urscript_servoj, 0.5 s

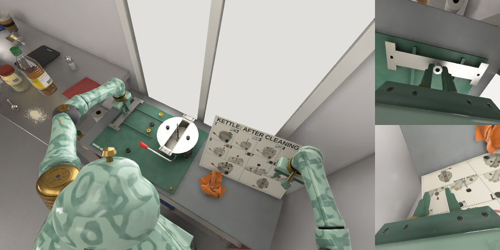R joints 84 55 -73 89 119 -116 70, 531 -358 176, 2 -1 -100, -1 100 -1, 38. L joints 79 56 -89 57 114 -85 -64, 533 507 39, 0 0 -100, 100 1 0, 22. Torso joints 307. Base. Camera 120 -118 966, 47 24 -85, 50 -87 2
servoj([1.4611, 0.9685, -1.2706, 1.5560, 2.0765, -2.0187, 1.2245]) # right
rq_move(167) # right
servoj([1.3784, 0.9765, -1.5588, 0.9964, 1.9852, -1.4768, -1.1155]) # left
rq_move(205) # left
set_torso([0.307])
set_base([0.000, 0.000, 0.0000])

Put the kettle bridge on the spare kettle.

servoj([1.4585, 0.9683, -1.2703, 1.5549, 2.0742, -2.0163, 1.2222]) # right
servoj([1.4457, 1.0069, -1.6076, 1.1071, 2.0004, -1.5112, -1.0185]) # left
rq_move(254) # left
set_base([0.000, 0.000, 0.0001])
